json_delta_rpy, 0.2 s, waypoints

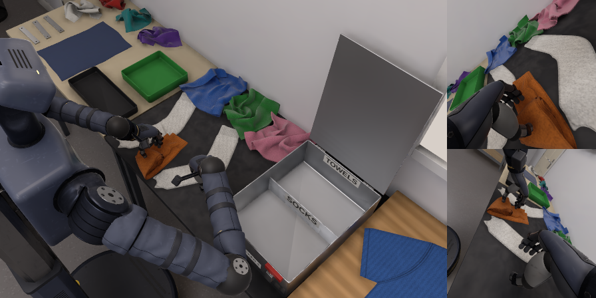R 423 -112 904, 0 0 -100, 36 93 0, 53, tips 15 13 124, 21 81 125, 4 81 125, -12 81 122, -27 82 109. L 405 139 848, -5 0 -100, -99 -14 5, 51, tips 15 -14 124, 21 -79 125, 4 -79 125, -12 -80 122, -27 -82 109. Base. Camera -26 -738 2062, 41 46 -79, 73 -68 -1

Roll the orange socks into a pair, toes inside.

{"right": {"thumb": {"thumb_x": 0.0, "thumb_y": 0.1, "thumb_z": 0.0}, "index": {"index_x": 0.0, "index_y": 0.1, "index_z": 0.0}, "middle": {"middle_x": 0.0, "middle_y": -0.8, "middle_z": -0.1}, "ring": {"ring_x": 0.0, "ring_y": 0.4, "ring_z": -0.7}, "little": {"little_x": 0.1, "little_y": -0.6, "little_z": 0.4}}, "left": {"position": {"x": -2.9, "y": 0.4, "z": 11.9}, "rotation": {"roll": 0.0, "pitch": 0.0, "yaw": -1.0}, "thumb": {"thumb_x": 0.0, "thumb_y": -0.2, "thumb_z": 1.0}, "index": {"index_x": 0.0, "index_y": 0.4, "index_z": 0.0}, "middle": {"middle_x": 0.0, "middle_y": -0.1, "middle_z": 0.0}, "ring": {"ring_x": 0.0, "ring_y": -0.2, "ring_z": 0.0}, "little": {"little_x": 0.1, "little_y": -0.2, "little_z": 0.0}}}
